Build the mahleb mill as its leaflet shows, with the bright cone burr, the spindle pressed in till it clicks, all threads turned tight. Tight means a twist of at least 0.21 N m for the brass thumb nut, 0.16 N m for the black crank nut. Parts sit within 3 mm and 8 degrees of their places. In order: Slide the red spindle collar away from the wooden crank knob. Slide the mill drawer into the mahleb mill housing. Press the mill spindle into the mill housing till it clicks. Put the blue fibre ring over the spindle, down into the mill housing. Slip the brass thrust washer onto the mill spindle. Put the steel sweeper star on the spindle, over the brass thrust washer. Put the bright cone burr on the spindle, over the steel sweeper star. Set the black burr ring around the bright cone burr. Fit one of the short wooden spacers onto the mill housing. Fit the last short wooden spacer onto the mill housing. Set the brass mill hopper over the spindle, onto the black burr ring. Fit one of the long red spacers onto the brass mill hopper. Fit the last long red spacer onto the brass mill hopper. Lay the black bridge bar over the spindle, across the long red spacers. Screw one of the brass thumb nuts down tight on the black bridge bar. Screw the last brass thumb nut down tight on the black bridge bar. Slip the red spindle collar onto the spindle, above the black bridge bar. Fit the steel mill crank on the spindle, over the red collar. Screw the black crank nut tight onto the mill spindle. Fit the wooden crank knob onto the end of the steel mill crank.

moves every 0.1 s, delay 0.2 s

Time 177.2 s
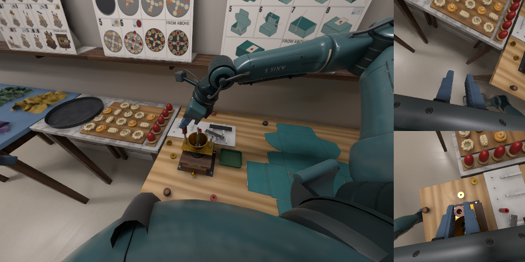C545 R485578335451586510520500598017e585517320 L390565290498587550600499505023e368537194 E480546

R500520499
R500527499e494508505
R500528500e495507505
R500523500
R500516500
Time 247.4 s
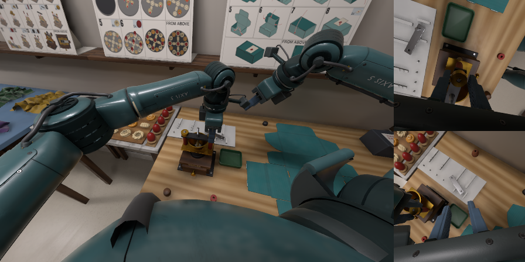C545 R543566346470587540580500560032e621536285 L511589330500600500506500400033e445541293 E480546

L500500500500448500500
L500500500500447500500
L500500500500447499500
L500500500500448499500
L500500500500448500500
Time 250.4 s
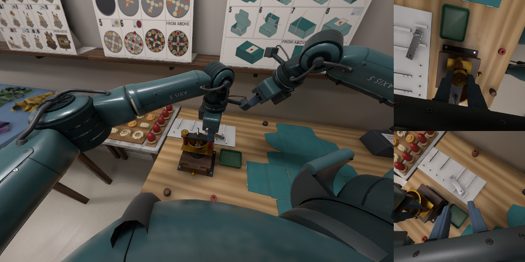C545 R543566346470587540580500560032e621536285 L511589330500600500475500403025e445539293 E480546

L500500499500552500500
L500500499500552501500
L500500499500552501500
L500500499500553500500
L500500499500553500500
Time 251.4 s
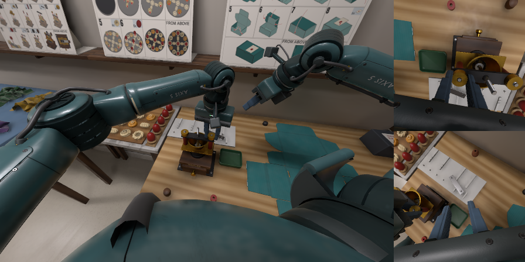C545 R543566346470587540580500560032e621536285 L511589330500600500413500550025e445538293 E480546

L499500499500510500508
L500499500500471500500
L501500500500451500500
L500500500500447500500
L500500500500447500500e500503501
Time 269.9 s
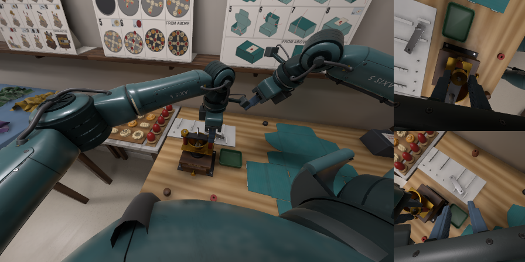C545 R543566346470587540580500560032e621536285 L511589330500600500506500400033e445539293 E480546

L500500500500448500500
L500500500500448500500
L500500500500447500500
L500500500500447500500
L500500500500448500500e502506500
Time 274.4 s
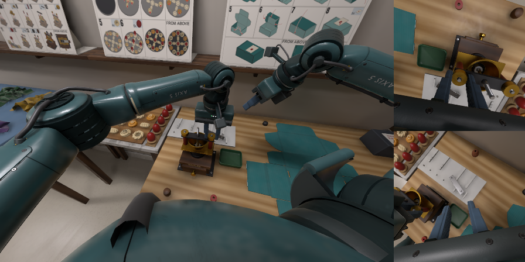C545 R543566346470587540580500560032e621536285 L511589330500600500402500519035e445538293 E480546

L500498499
L500489498500499500500
L500479496499497500500
L500481490498491500500
L500488484496485500500
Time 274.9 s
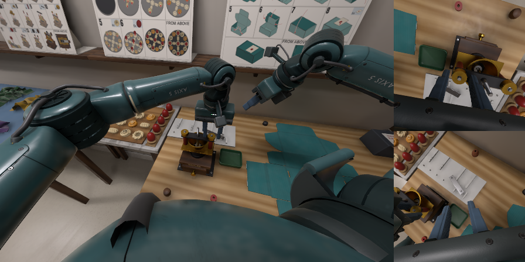C545 R543566346470587540580500560032e621536285 L511585329500600500402501518037e444536293 E480546

L500493481495483500500
L501494481495482500500
L500497482495482500500
L500500482495482499500
L499503484496482499500
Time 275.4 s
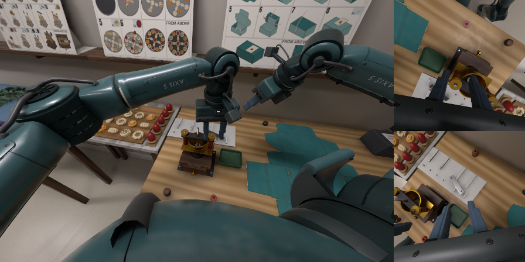C545 R543566346470587540580500560032e621536285 L511580320502600492401501487037e442535293 E480546

L498506485496482498500
L497509486495482498500
L497512487495482497500e486515499
L497514488496483497500e484516498
L496515489497483497500e483517497
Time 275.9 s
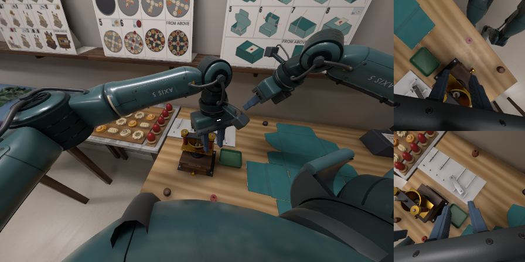C545 R543566346470587540580500560032e621536285 L510584312509599486411502455037e435540293 E480546

L496515490496482497500
L496515490496482497500
L496515490496483497500
L496515490496483497500
L497515489497482497500
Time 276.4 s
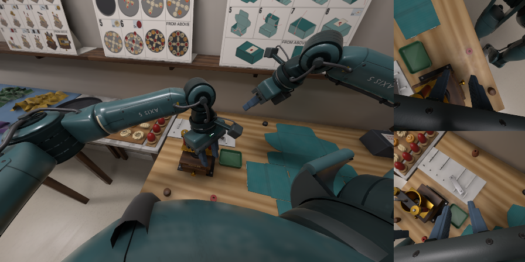C545 R543567346470587540580500560032e621537285 L508593306520597484430503428037e426548291 E480546

L497515489497482496500
L498515490497482496500
L498516490497483496500
L498516489498483496500
L498515490498482496500
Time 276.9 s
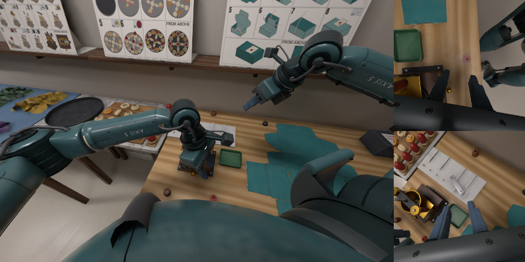C545 R543567346470587540580500560032e621537285 L507601300531594487458502409037e417556287 E480546

L499515490498482496500
L500515490499482496500
L500515490500482495500
L500515490499483495500
L500515490499483495500
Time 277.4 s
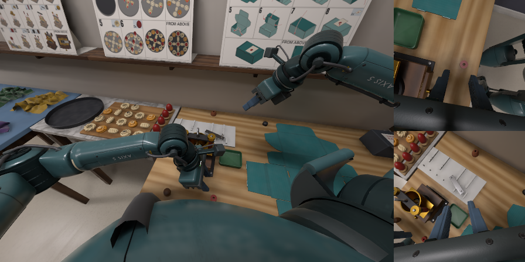C545 R543567346470587540580500560032e621537285 L506609295541591498490502401037e410564281 E480546

L500514490500482496500
L500513490500483496500
L500512492499485496500
L500510494499489497500
L500506496500493498500
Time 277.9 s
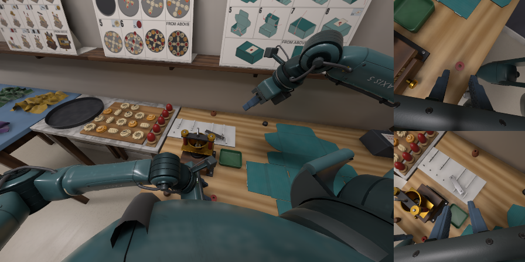C545 R543567346470587540580500560032e621537285 L506617290547588511521501402037e406574274 E480546

L500503498500496499500
hold
hold
hold
L505507502
L510514504
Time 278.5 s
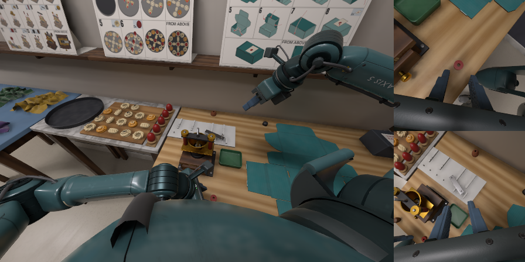C545 R543567346470587540580500560032e621537285 L506618289548587514528500404037e405576272 E480546

L512518505500499499500
L512519505
L511518503
L509515503
L507513502
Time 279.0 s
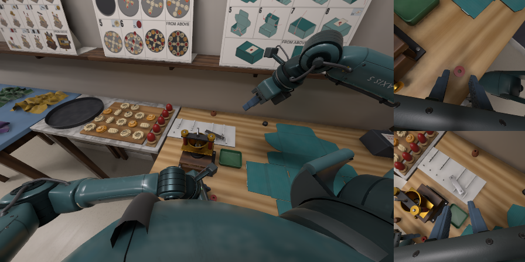C545 R543567346470587540580500560032e621537285 L512626291548586514529500404037e411581272 E480546

L505510502
L503505501
hold
L500500500
hold
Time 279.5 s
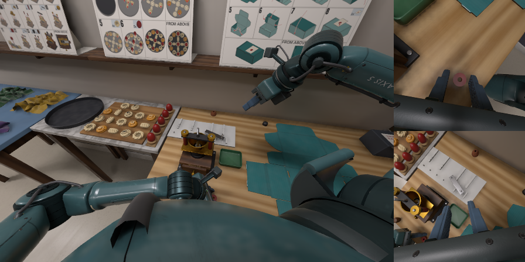C545 R543567346470587540580500560032e621537285 L515631292548586514529500404037e413583272 E480546

L500500500500500500463
hold
hold
hold
hold
hold
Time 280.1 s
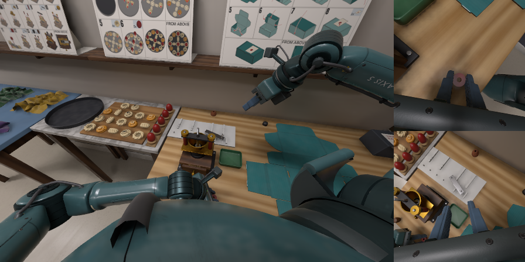C545 R543567346470587540580500560032e621537285 L514632292548586514529500404021e413583272 E480546

hold
L500490500
L500478501
L498468505500499500500e497484512
L495462509500497500500
L491459518500494500500
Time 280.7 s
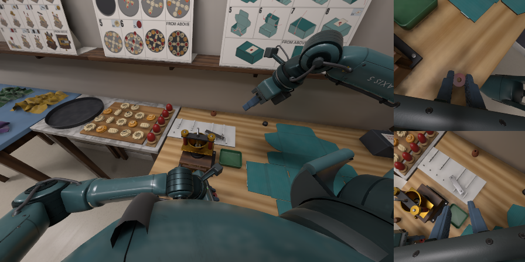C545 R543566346470587540580500560032e621537285 L514623293548586515529500404021e413580275 E480546

L487459525500491500500
L486460528500490500500
L486460528500489501500
L486460528500489501500
L486460528501490500500
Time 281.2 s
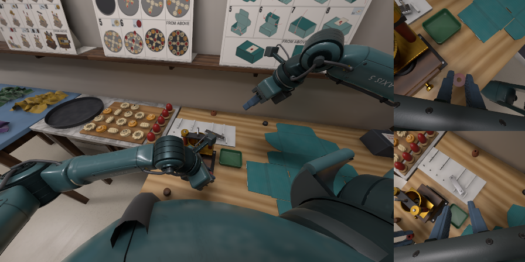C545 R543566346470587540580500560032e621536285 L508601305545586522544500410021e410568280 E480546

L485461529501490500500
L485461529500489500500
L486463529500489500500
L486468528500490500500
L487479526500491500500
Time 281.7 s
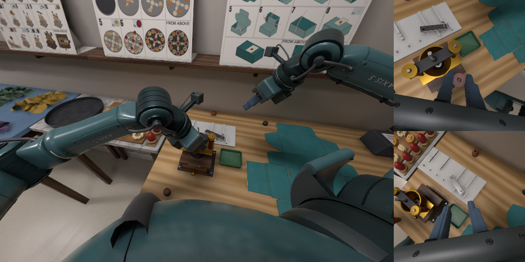C545 R543566346470587540580500560032e621536285 L500580320540586531561500421021e409556284 E480546

L489490521500493500500
L494498512
hold
L500500501
L500500500
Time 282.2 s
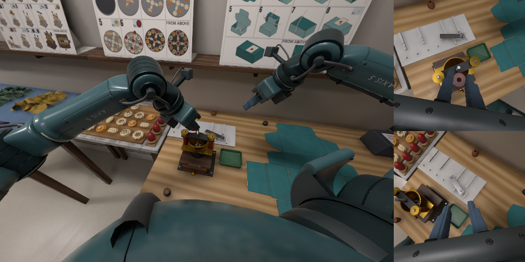C545 R543566346470587540580500560032e621536285 L495574329537587534568500427021e409552285 E480546

L501500501
L506503506
L511505512
L511507511
L507509507
L502511503
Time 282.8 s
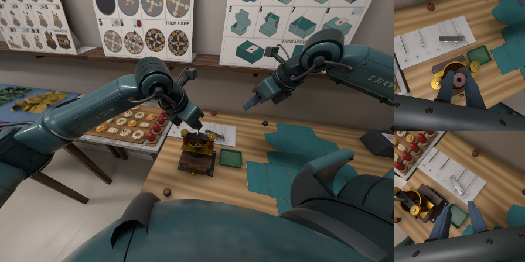C545 R543566346470587540580500560032e621536285 L499576333537587534568500427021e413552286 E480546

L500511501
L500507500
hold
hold
L500505500
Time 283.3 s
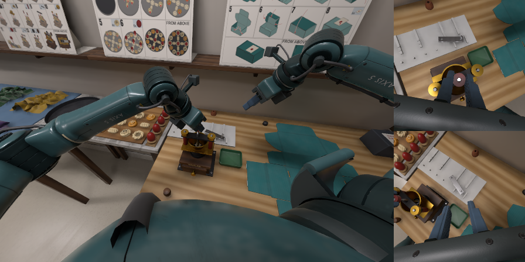C545 R543566346470587540580500560032e621536285 L500580334537587534568500427021e413554286 E480546

L500510500
L499512500
L499510500
L500506500
hold
hold
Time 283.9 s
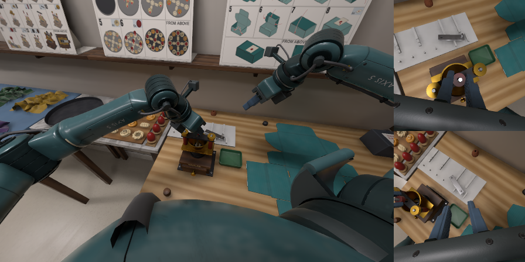C545 R543566346470587540580500560032e621536285 L499585334537587534568500427021e412557285 E480546

R497510504500498500503 L500500500500500500511
R493522509500495500500 L499498499
R489533513500493500500 L497491497
R486541516500492500500 L492482495
R485545517500491500500 L484477492500497500500
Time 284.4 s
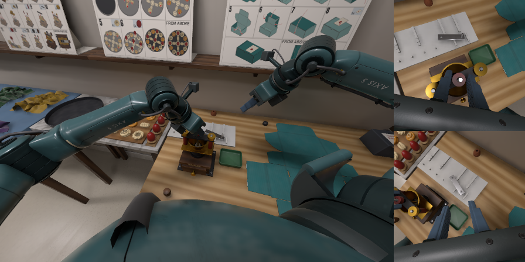C545 R541572349468587538577500564035e620535288 L499585333537587534568500427032e412556285 E480546

R485546517500490500500 L474478489500494500500
R485546517501490501500 L463484485500492500500
R485545517501490501500e484503525 L454491483500490500500
R485544517500490500500 L449495481500488501500
R486542516500491500500 L449496481500488501500
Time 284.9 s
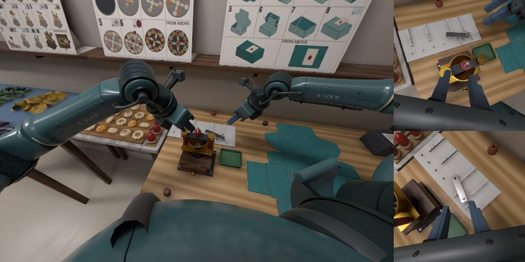C545 R533596358462587532565500576035e613533299 L486574327534586538575500434032e399552279 E480546

R489533513501493500500 L449496481499488500500
R492523509501495500500 L449495480499488500500
R496511505 L449495480500488500500
L449496480500489500500
R500500500 L449496480499489500500
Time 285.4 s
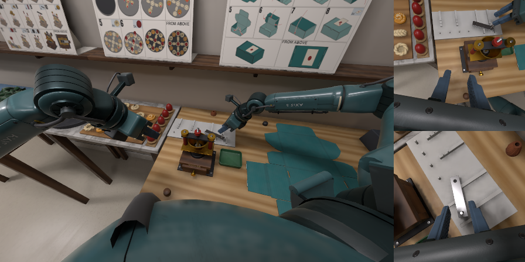C545 R527614365458587527554500584035e605536309 L458572317524586545588500452032e380552260 E480546

L449495481499488501500
L449495481499488501500
L449495481500488500500
L449495481500488500500
L449495481499488500500
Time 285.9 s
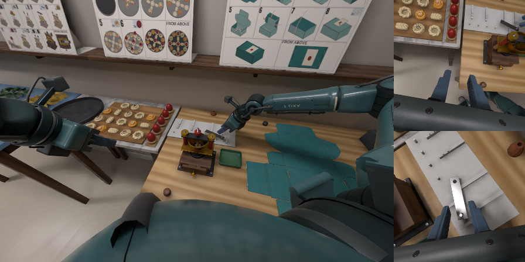C545 R526614365458587527554500584035e605536309 L431569307514586548596500472032e367549233 E480546

L449495481499488500500
L449495481500488501500
L451495481500489501500
L455495482500490500500
L465496487500492500500
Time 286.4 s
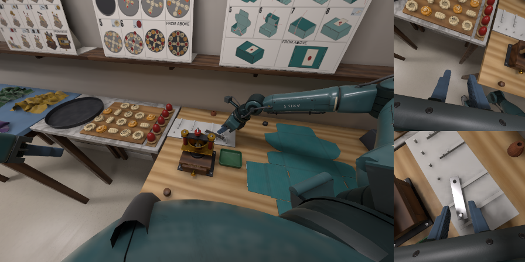C545 R527614365458587527554500584035e605536309 L403566296503586550600500494032e365541204 E480546

L477498491500494500500
L488499496
hold
hold
hold
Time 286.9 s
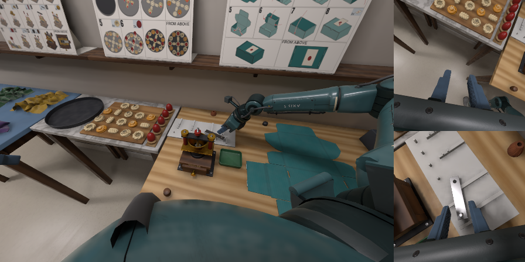C545 R527614365458587527554500584035e605536309 L389565291498586551600500504032e368536194 E480546

R494509503
R488518506500499500500
R486522507
R487521507e483505515
R490518505e485504512
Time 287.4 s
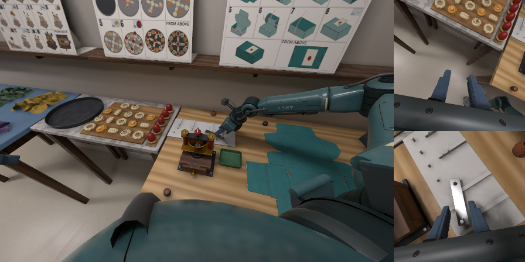C545 R523620367458587526553500585035e600538313 L389565291498586550600500504032e368537194 E480546

R493514504e489504508
R496507502e495501504
R499502501
hold
hold
